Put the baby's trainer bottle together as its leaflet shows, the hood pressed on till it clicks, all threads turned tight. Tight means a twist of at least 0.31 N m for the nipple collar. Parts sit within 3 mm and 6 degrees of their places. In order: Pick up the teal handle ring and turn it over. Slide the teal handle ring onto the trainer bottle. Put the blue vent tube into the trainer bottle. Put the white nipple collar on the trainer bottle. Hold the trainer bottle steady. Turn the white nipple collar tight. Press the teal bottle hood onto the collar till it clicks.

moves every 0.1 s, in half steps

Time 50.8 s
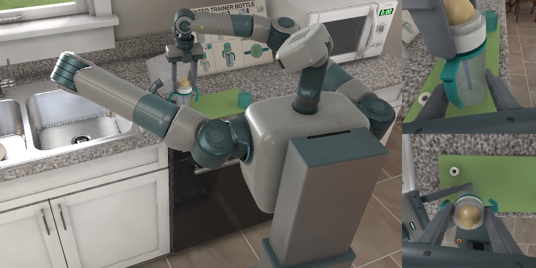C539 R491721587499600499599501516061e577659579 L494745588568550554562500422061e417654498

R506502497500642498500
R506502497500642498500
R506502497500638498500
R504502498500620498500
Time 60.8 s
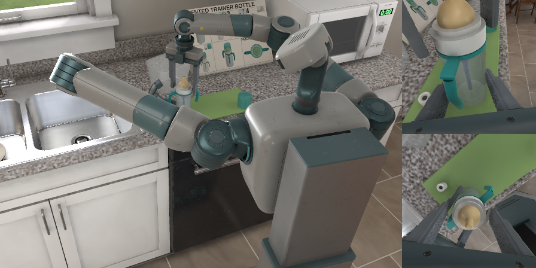C539 R491722587500600500591500458080e576658578 L494745588568550554562500422061e417654497

hold
R504486496
R504470498
R504442498
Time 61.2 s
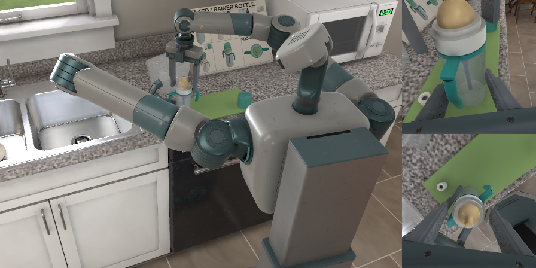C539 R491719587500600500591500458080e577657578 L494745588568550554562500422061e417654497

R506422501500496502500
R515422513503486506500
R529438527507472511500
R549474545516456518500
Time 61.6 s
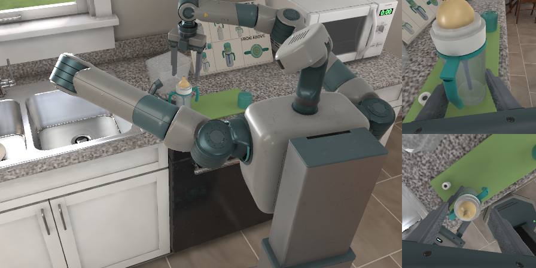C539 R494708589496600502594505466080e579651578 L494745588568550554562500422061e417654497

R569506561523442524500
R587532568529432527500
R601544566533428527500
R616552557539426524500
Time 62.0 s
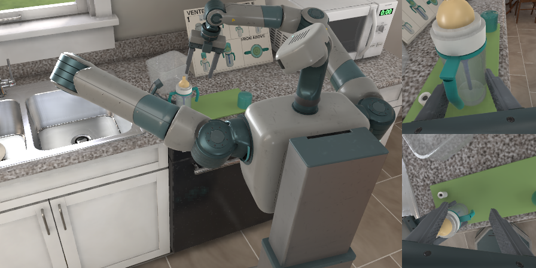C539 R507713600479597514598521505080e602654588 L494745588568550554562500422061e417654497

R630556549542428522500
R643562538546428519500
R654566529548430519500
R662568514552432517500
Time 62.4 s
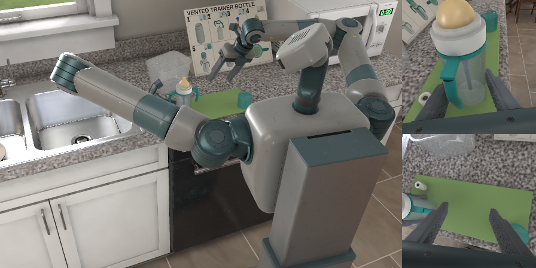C539 R529723607460588526584524548080e637665593 L494745588568550554562500422061e417654497

R667568499556436514500
R663562484557440510500e723576437
R652556473555448508500e703568421
R621540468545458506500
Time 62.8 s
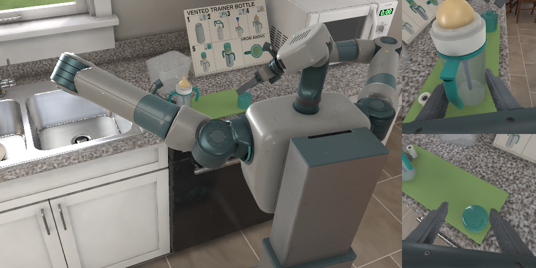C539 R555734606444575537563509578080e673678585 L494745588568550554562500422061e417654497

R588530471532470503500
R550516481518482502500
L500498500
hold
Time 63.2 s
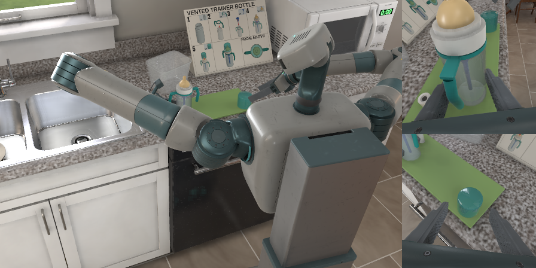C539 R563736603439570539554500584080e689683577 L494745588568550554562500422061e417654497

hold
R502498498
hold
R496504502
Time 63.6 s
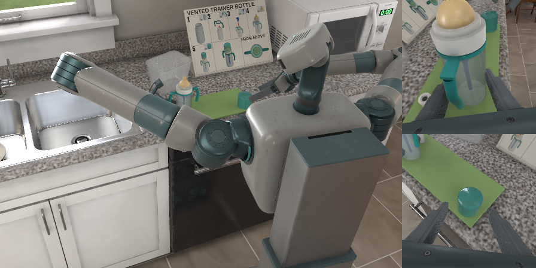C539 R564736603439570538554500584080e689683577 L494745588568550554562500422061e417654497

R489514507
R474528517
R460542526
R453552529
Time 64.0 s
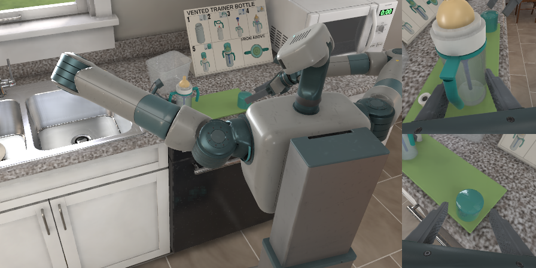C539 R559741606439570538554501584080e685686579 L494745588568550554562500422061e417654497

R453554531e445536528
R460546526502502500500e452526525
R468536519e462518520
R479524510e473516513
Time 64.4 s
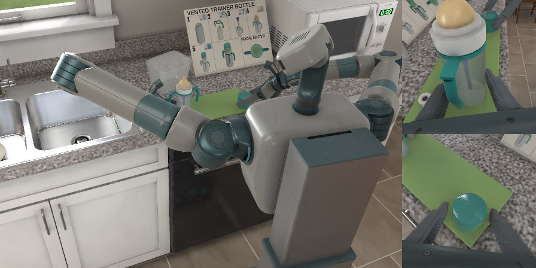C539 R553749610440570539554500584080e678690583 L494745589568550554562500422061e417654497

Re484512506
R496504500500500500500
hold
hold
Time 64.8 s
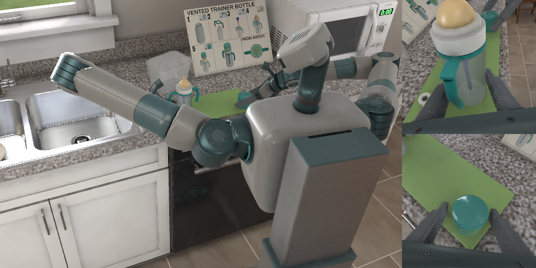C539 R551750611440570539554500584080e676692583 L494745588568550554562500422061e417654497

hold
R502498498500500500460
R502498498500500500460
R502498498500500500460
